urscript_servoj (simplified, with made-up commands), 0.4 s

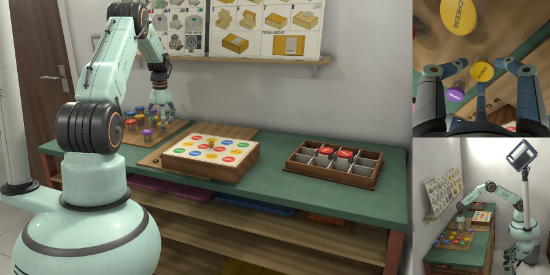R joints -20 43 76 1 52 100, 558 218 55, 2 6 -100, 17 -98 -6, 56, tips 0 -36 146, 31 18 146, -31 18 146. Torso joints 280. Base. Camera -570 -589 535, 82 44 -37, 45 -89 -5
servoj([-0.3423, 0.7434, 1.3283, 0.0105, 0.9083, 1.7373])
rq_move(155)
set_thumb([0.000, -0.036, 0.146])
set_index([0.031, 0.018, 0.146])
set_middle([-0.031, 0.018, 0.146])
set_torso([0.280])
set_base([0.000, 0.000, 0.0000])

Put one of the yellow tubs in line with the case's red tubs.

servoj([-0.3431, 0.7473, 1.3321, 0.0103, 0.9000, 1.7379])
rq_move(165)
set_thumb([0.000, -0.031, 0.146])
set_index([0.027, 0.016, 0.146])
set_middle([-0.027, 0.016, 0.147])
set_base([0.000, 0.000, 0.0001])
